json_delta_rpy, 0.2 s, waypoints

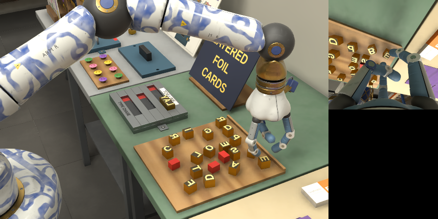R 564 -321 50, 0 1 -100, -56 -83 -1, 36, tips 0 29 102, 22 12 147, -21 12 147. Base. Camera -188 -708 689, 62 56 -54, 65 -76 -4

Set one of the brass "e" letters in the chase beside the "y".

{"arm": {"position": {"x": -0.4, "y": -1.8, "z": -0.5}, "rotation": {"roll": -0.4, "pitch": -0.1, "yaw": -0.5}, "thumb": {"thumb_x": 0.0, "thumb_y": -0.1, "thumb_z": 0.0}, "index": {"index_x": -0.1, "index_y": 0.0, "index_z": 0.0}, "middle": {"middle_x": 0.1, "middle_y": 0.0, "middle_z": 0.0}}, "base": {"forward": -0.1, "left": -0.1, "turn_left": 0.0}}
